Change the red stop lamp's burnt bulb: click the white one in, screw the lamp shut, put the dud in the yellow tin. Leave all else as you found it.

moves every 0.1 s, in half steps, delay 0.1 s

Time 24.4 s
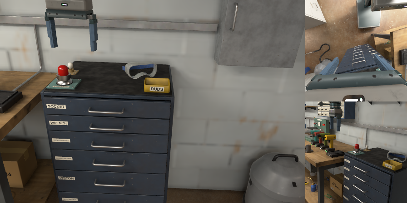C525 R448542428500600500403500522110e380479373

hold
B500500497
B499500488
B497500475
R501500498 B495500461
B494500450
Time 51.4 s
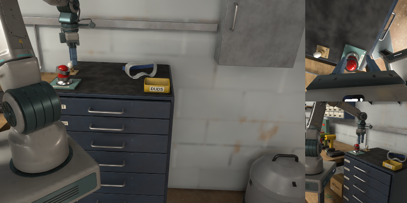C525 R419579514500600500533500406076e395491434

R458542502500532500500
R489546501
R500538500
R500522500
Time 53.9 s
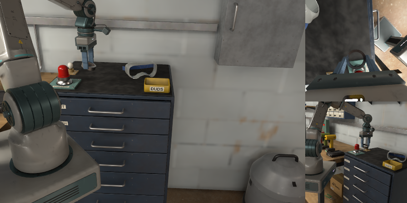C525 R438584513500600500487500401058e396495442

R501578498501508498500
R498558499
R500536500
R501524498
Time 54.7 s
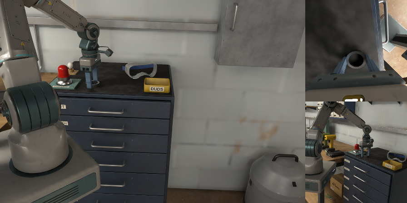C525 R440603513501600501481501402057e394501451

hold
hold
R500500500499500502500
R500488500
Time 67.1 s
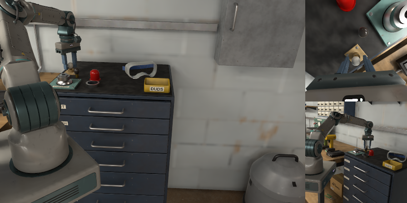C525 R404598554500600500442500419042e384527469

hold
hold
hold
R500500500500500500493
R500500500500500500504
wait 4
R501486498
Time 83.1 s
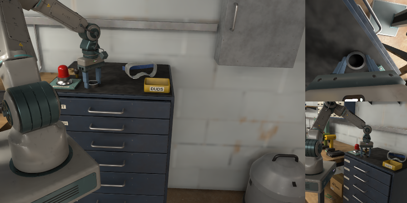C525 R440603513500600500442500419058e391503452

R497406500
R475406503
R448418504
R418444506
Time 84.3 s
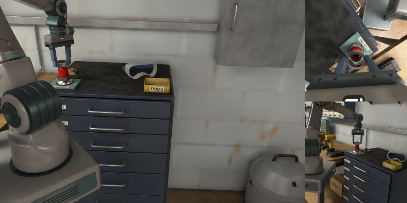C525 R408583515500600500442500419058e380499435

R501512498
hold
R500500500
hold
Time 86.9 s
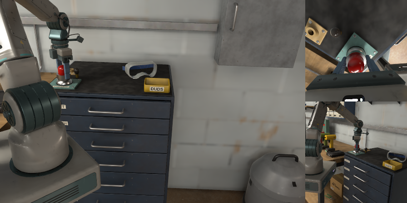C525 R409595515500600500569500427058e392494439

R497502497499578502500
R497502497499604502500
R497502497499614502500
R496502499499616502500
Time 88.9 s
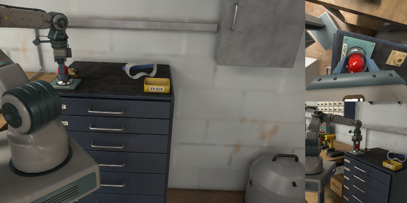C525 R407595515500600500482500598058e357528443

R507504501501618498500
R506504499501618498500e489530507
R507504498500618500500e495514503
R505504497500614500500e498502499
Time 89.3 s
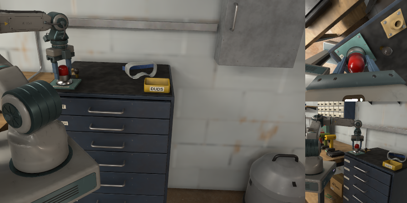C525 R408595515499600500560500580058e354535445

R504504495498598499500e500496497
R504504495498576499500
R504504495498544499500
hold
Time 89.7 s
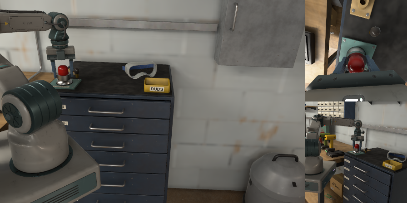C525 R408595515499600501597500524058e354535445

hold
hold
R502500494498504499515
R502498494498498499500
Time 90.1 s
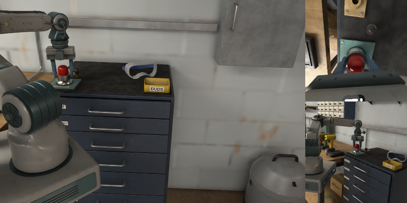C525 R408595515500600501599500517058e354536445

R501498498500474500500
R500498500500446500500
R500498500500418500500
R498498499500398500500
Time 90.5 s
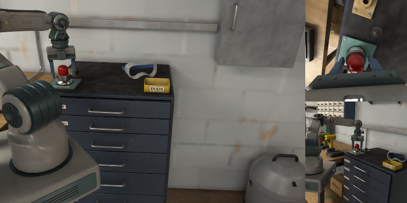C525 R408595515500600500591500541073e355534445

R500500500500386500500
R500500500500384500500e519462489
R500498500500384500500
R500498500501384498500
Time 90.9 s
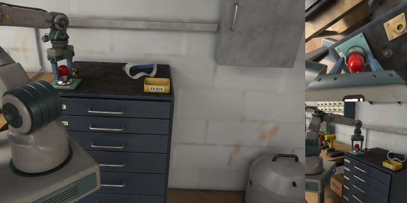C525 R408595515500600500533500594073e358525443

R501500498500386500500
R501500498500386500500
R500500500500384500500
R500498500500384500500
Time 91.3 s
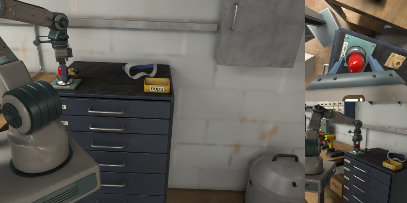C525 R408595515500600500453500588073e364516441

R500498500500386500500
R500500500500386500500
R501500498500384500500
R501500498500384500500
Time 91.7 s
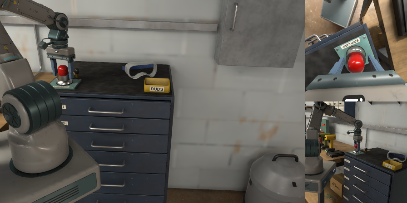C525 R408595515500600500403500526073e373507440

R500498500500386500500
R500498500500388500500
R500500500500404500500
R500500500500426500500
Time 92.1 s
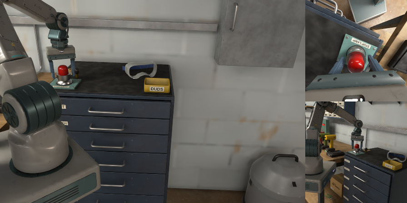C525 R408595515500600500415500448073e382500439

R500500500500458500500
hold
hold
R500500500500502500460
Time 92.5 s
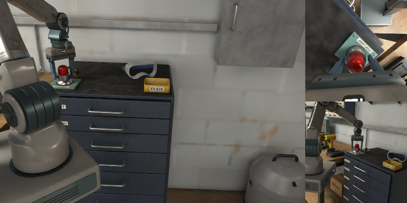C525 R408595515500600500431500427073e385498439

R500500500500500500460
R500500500500500500460
R500498500500500500490
R500500500500506500490
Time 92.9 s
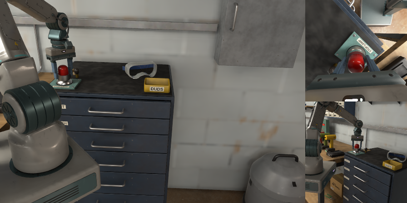C525 R408595515500600500431500428058e385498439

R500500500500526500490
R501500498500554500500
R501500498500582500500
R501500498500602500500
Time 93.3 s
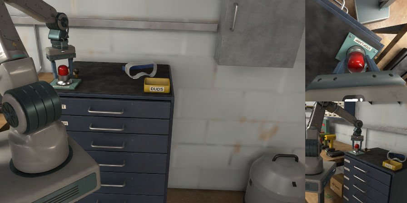C525 R408595515500600500415500448058e383499439

R501500498500612500500
R501500498500614500500
R500500500500614500500
R500500500500614500500
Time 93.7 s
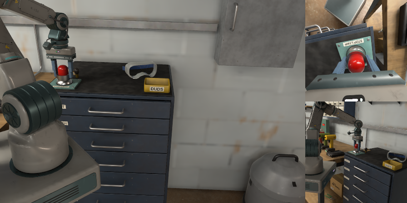C525 R408595515500600500403500524058e374506439

R500500500500614500500
R500500500500614500500
R500500500500614500500
R500500500500614500500
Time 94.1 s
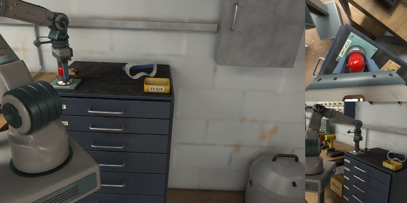C525 R408595515500600500452500588058e366514441

R500500500500614500500
R500500500500614500500
R500500500500616500500
R500500500500616500500e476548511
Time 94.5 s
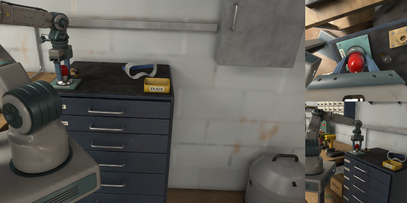C525 R408595515500600500531500595058e360523442

R500500500500614500500
R499500502500610500500
R499500502500596500500
R499500502500574500500
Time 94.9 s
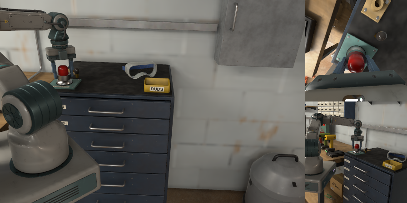C525 R408595515500600500590500544058e355532444

R500500503500542500500
hold
hold
hold
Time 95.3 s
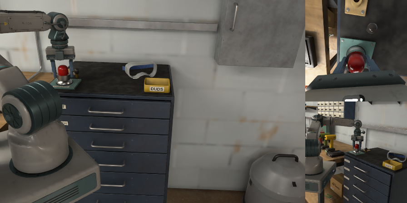C525 R408595515500600500598500519058e354535445

R500500503500500500515
hold
hold
R501500498
R501500498500484500500e500500500
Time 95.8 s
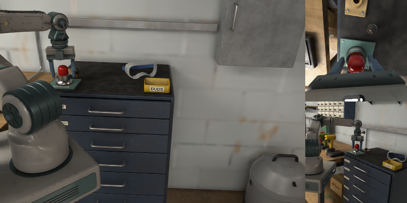C525 R408595515500600500598500519073e354535445

R501500498500460500500
R501500498500430500500
R500500497500406500500
R500500500500392500500e515464491
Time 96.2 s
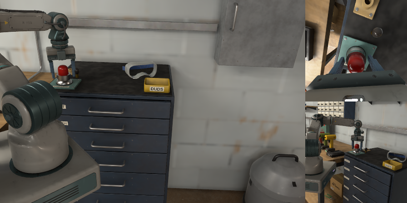C525 R408595515500600500590500544073e355533444

R500500500500386500500
R500500500500386500500
R501498498500386500500
R501498498500386500500
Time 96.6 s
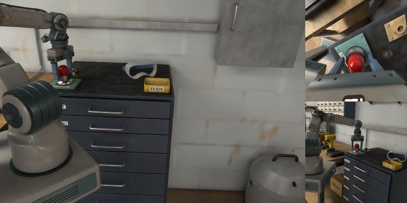C525 R408596515500600500531500595073e359524443

R500498500500386500500e526460493
R500500500500386500500
R500500500500386500500
R500500500500386500500
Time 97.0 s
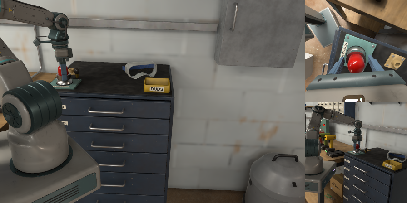C525 R408595515500600500452500588073e365516441

R500498500500386500500
R500498500501386498500
R500498500500386500500
R501500498500386500500
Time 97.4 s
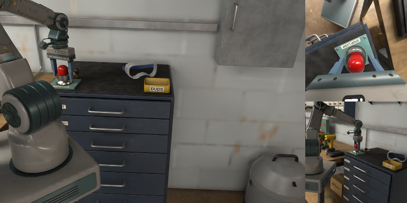C525 R408595515500600500403500525073e373507440

R500500500500386500500
R500500500500396500500
R500498500500414500500
R500498500500442500500
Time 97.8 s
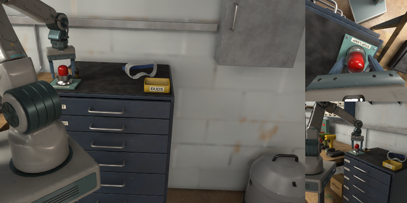C525 R408596515500600500415500448073e381500439

R501500498500474500500
R500500500
R500500500500500500500
R500500500500500500460
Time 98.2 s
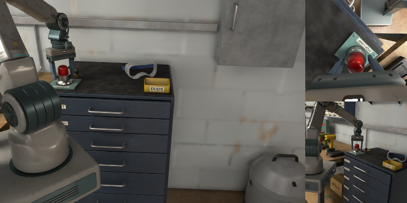C525 R408595515500600500431500428073e384498439

R501500498500500500460
R501500498500500500460
R501500498500500500490
R501500498500514500490
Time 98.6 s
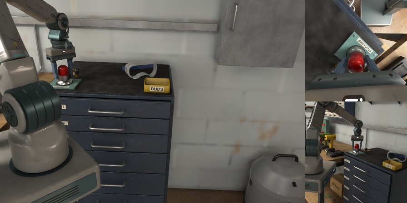C525 R408595515500600500431500428058e384498439

R501500498500540500490
R501500498500570500500
R501500498500594500500
R501500498500608500500
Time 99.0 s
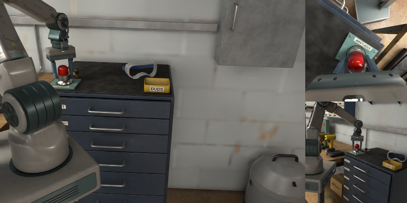C525 R408595515500600500415500448058e381500439

R501500498500614500500
R501500498500616500500
R501500498500616500500
R498500499500614500500
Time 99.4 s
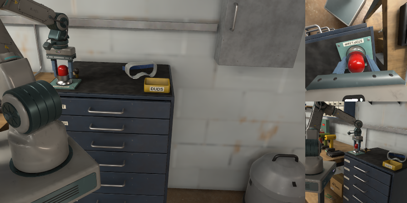C525 R408595515500600500403500525058e372507440

R498500499500614500500
R498500499500614500500
R500500500500614500500
R500500500500614500500
